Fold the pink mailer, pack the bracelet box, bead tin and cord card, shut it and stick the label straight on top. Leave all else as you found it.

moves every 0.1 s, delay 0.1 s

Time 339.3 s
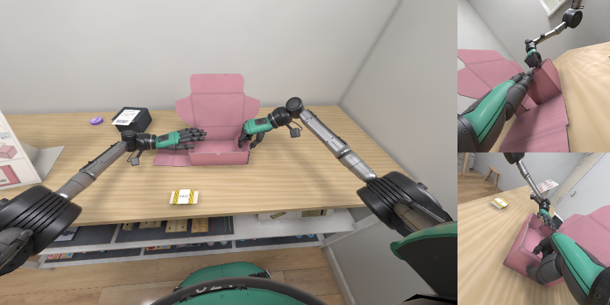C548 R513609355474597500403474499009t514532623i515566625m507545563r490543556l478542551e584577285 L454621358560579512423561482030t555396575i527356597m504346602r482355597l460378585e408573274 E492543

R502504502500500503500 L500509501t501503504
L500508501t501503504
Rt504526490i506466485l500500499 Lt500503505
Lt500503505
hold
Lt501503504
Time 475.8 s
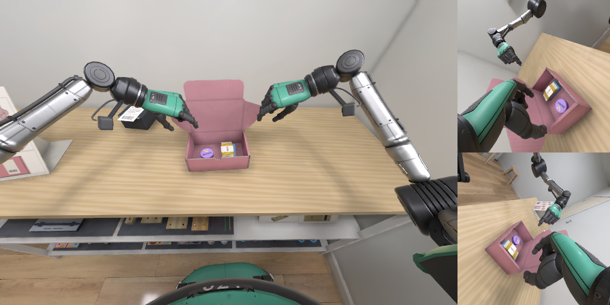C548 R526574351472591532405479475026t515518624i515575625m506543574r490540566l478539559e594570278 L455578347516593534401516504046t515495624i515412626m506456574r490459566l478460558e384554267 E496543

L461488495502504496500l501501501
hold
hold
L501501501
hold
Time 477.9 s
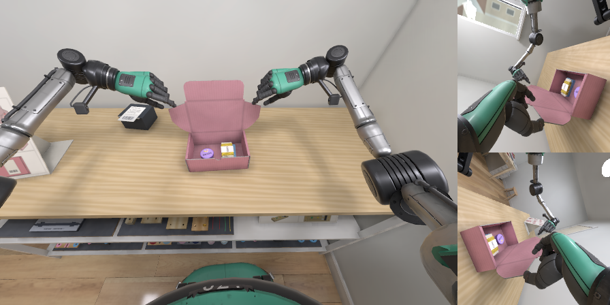C548 R522568369445576534421467448026t515518624i515575625m506543574r490540566l478540559e579564292 L443568364549576542414533539026t515481624i515425625m506456573r490460565l479461559e392555276 E496543

Lt500499500i500500499m500499500r501500500l500501500
R500500500500500500500 Li500498500
R501499498 L499498498500500500500r500500501
Lm500500501
Lt500501500
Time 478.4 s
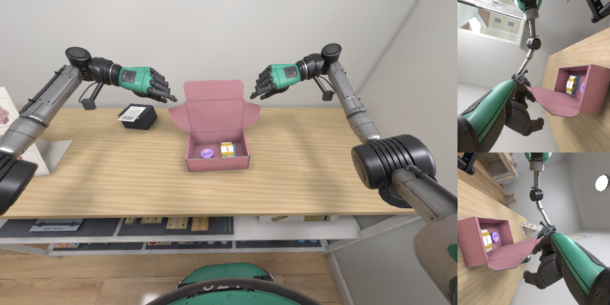C548 R521567374439572534427466441026t515518624i515575625m506543574r490540566l478540559e574560296 L444567368555572543418534547025t515481624i515425625m506456574r491460566l479461559e398553281 E496543

hold
hold
R497508499t500503500i500498500 L503509500t500497500i500503500
R495516499t500505500i500496500 L506518501500499500500t500495500i500505500
R494521499500502500500i500496500 L507522501500497500500t500499500i500501500
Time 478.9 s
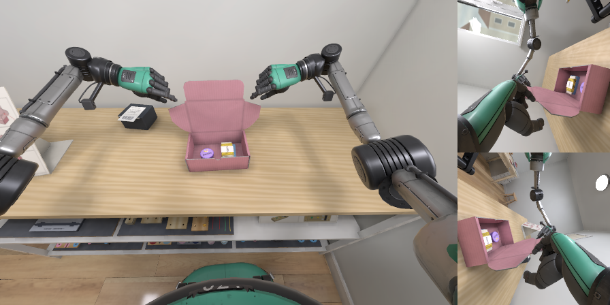C548 R521568374440572534426466442025t515519624i515575625m506543574r490540566l478540559e574561296 L444567368555572543418534547025t515481624i515426625m506456574r490460566l479461559e398553281 E496543

R495518499501505500500t500501500i500499500 L506518500500495500500t500495499i500505499m500500499r500500499l500499499
R497512498501510500500t500505499i500495499m500500499r500500499l501500499 L504512498500490500500t500499500i500502500m499500500r500500501l500499500
R498505496500515500500t500499500i500499500m500501500r500499500l501500500 L503506495500485500500t500498500i500503500r499500500
R499501493500519500500t500504500i500496500m500500499r500500499l500500499 L502501493500481500500t500495499i500506499m500500498r500499498l501500499
R499500492500520500500t501507499i501493499m500500497r500500497l500500497 L502499492500480500500t500500501i499500500m501500500r500499500l501500501
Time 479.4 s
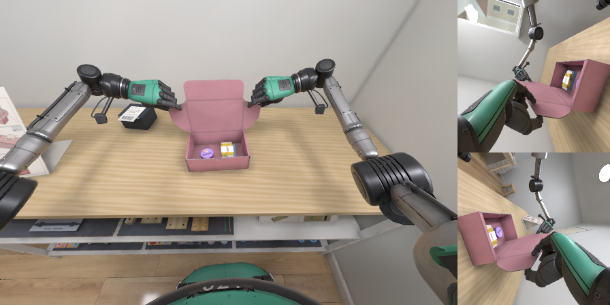C548 R518575373444572541420466451017t515524624i515570625m506543573r490540565l479540559e577569290 L447576368548572549413534535018t515477624i515430625m506456574r490460566l478461559e394560275 E496543

R499500491500521500500e523517473 L502499492500479500500m500500501r500500501e475502469
R498500491500521501500i500493498m500500497r500500497 L503500491500479500500e476497470
R498500490501521500500t501505499i500495499m500500497r500500497l501501498 L504500490500479499500i500499500e478494472
R498499490501519500500t501503500i500497500m500500497l501501498 L505500490501481499500i500499500
R498499493500513500500t501501500i499498500m500500497r500501497l500501498 L503499493501487499500t502498499
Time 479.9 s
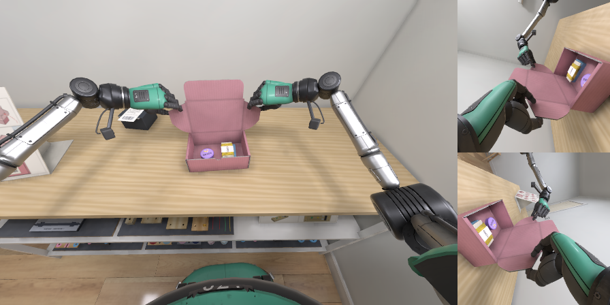C548 R518576370462572558408466482013t514527623i516567625m506543570r490540562l479540556e588578277 L447576364528573563406534502020t513478625i515430625m506456574r490460566l479461560e382561261 E496543

Rt501500500i499500500r500501499
Rm500500501r500501500l500500501 Lt503497499i499501500
Rt502500500i500501500m500500502r500500502l500499502 L500500501
Ri500502500m500500503r500500502 Lt503495499i500503499r500500499
Rt502499500m500500503r500500503l500499502 Lt502491499i500507499m500500497r500500497l500500498
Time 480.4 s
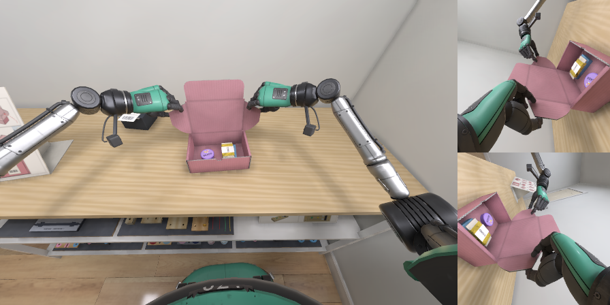C548 R518576368469572562406466493014t513526624i516567625m507543568r490541560l479540555e590579274 L448576363521572566406534492020t513478624i515429626m506456574r490460566l479461560e379559257 E496543

Lt502488498i501511498
Rm500500502r500500502l501500502 L501498500m500500497r500500497l501500497
Rt501502500i499499500 Lm500500497r500500497
Rt501504500i500497500m500501500r500500499l501500500 Lt502494499i500503499m500500497r500500497l501500498
Rm500500498l500500498 Lt502496500i499500500m500500497r500500497l500500498
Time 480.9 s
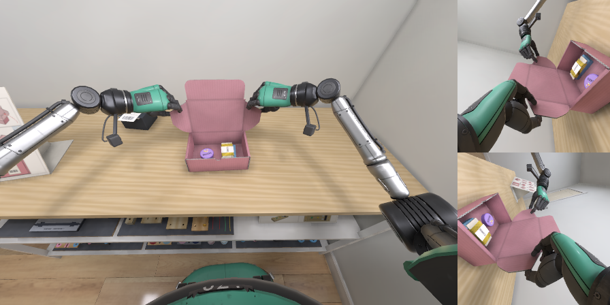C548 R518575368469572562406466493017t514523624i516568625m507543571r490541564l479540558e590579274 L448575363521572566406535492012t514473624i516436625m506456571r490460563l479461557e379559257 E496543

Rr500500498 Lt501498500i499499500m500500497r500499498l500500498
Rm500500498r500500498 Lt501499500i499498501m500500499l500499499
R499500499500501501500t502508499i501494499 L501500498t502494499i500502500m500500501r500499501
R497499496501502501500t502515497i501488497m500501498r500501498l500501498 L503500497500498500500t503488497i501508498m500500501r500499500
R496499494501503500500t503518495i502484495m500500497r500501497 L505500495500497500500t503482495i502514495m500499498r500499498l500500499
R495500494500504500500m500500497l501501498 L506499495500496501500m500500497l500500498
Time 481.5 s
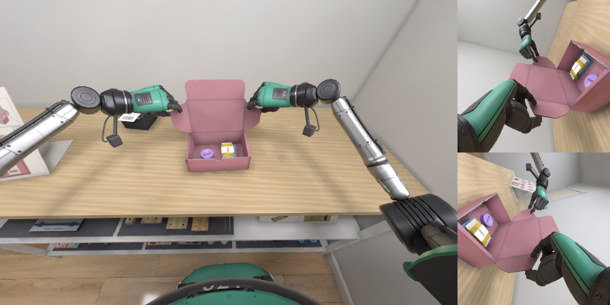C548 R518575368469572562406465493011t514528624i516564625m507544568r490541561l479540555e590579273 L448576362520572567406534492012t514473624i516436625m506456568r490459561l479460555e379559257 E496543

R494500494500504499500t502512496i501489496m500500497r500501497l500501498 L506500494499496501500t503484495i502512496r500499497
R494500494500505498500t502510497i501491497m500500497l500501498 L506500495499496502500m500499497l500499498
R493500494500505497500m500501498r499501498 L508501495499495503500t503489497r499499498
R492500495500505497500t503511497m500501498l500500499 L509499496499495504500t503493499i500506499
R491500495500505496500i501493498l500500499 L510499496499495504500t502498500i499499501l500499499
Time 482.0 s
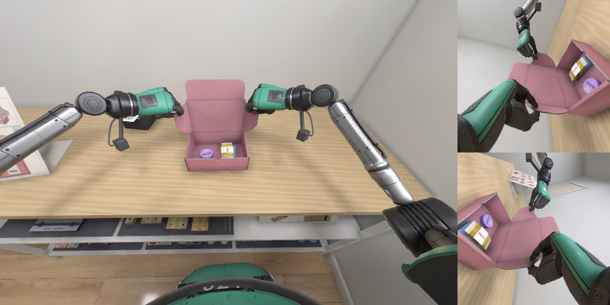C548 R515575365475572565405468500000t514536622i517555622m507544564r490542557l478542552e591580271 L451576360514573567406532485000t514463622i518445622m506455563r490458557l478459552e378557256 E496543

R489499495500506495500t503512497r500501499 L511499497499494505500t501500500i498496501
R488499496499506494500i501493498 L513499497499494505500t501497499i499498500
R487499497499506494500t503511497i501493498 L513499499499494506500t501495498i500502499
R488500498499507494500t503511496i501491497 L513500500498494506500t502492498i501505499e507499513
R488500499499507494500t503512496 L512500501498494506500t502491497i501506498
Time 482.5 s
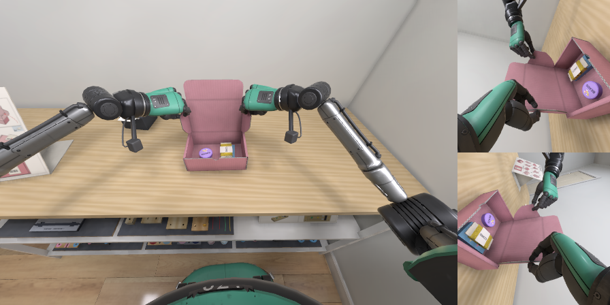C548 R511575363488574566403476509000t514539622i517553622m507545563r490543556l478542551e590579274 L456576359501575567406523475000t515464622i516444623m506455563r489457556l478458551e379556259 E496543

R491500500 L508499501499496504500t501490497i501506498
Ri501491497 Lt501491497i501506498
Lt501493498i501505499r500499499
Ri502490496 Lt500498500i500500501
R500500500t502513496 Lt500499500i499499501
Ri502490496 Lt500497500i499501500
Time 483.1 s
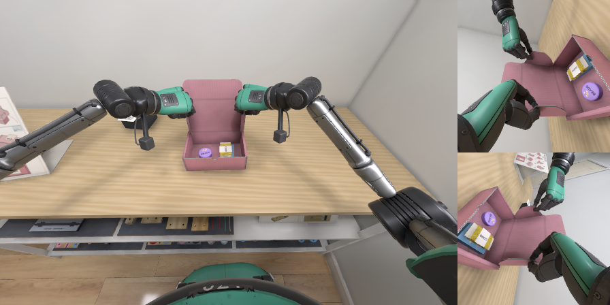C548 R508575363496575566403481515000t515539622i517552623m507545563r490543556l478542551e587579277 L459576359493576565406518469000t515461623i517446623m506455563r490457556l478458551e382556263 E496543

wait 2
Rt503513495i502488495 Lt500495499i500502500
R498500500500501499500 L502500501500499501500
R493501501499504496500 L507501502499496503500i501503499
R488502501499506494500 L511501503499494505500t501494499i501504499
R488503498501505494500 L511502500500494505500t502492498i501506498
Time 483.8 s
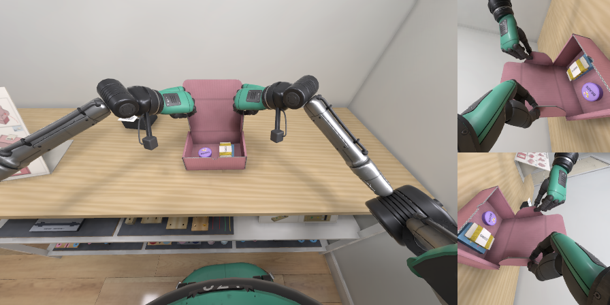C548 R506575363500576565403484519000t515540623i518552623m507545563r490543556l478542551e585579278 L460576360489576564407515466000t515461623i517446624m506455563r490457556l478458551e383557265 E496543

R492505494503504496500 L508504495503496504500t502490497i501507498
R496508489506502499500 L505507489506498503500t502489495i501509496
R499510486508501500500 L503509486508499501500t502487495i502511496
R501513485509500500500 L503511485509500501500t502486494i502512495
R501515485509499500500 L502512485509501501500t502485494i502512495
